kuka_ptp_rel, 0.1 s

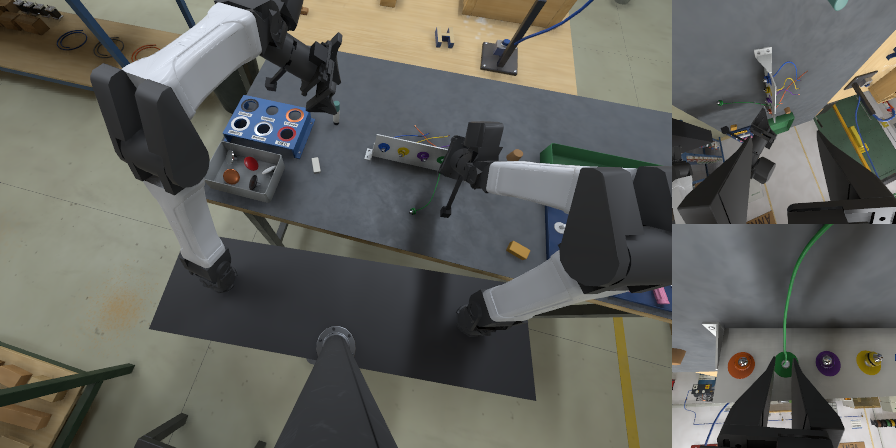R joints 11 10 132 -8 98 16, 466 -237 65, 73 -1 -68, 11 99 10, 20. L joints 14 23 74 51 46 -67, 501 94 238, 20 -77 -60, 96 4 27, 75. Camera 9 9 680, 36 6 -93, 16 -99 0

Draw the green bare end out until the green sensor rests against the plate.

R: PTP_REL {A1 -3.14, A2 -1.67, A3 1.95, A4 -0.54, A5 -3.73, A6 0.12}
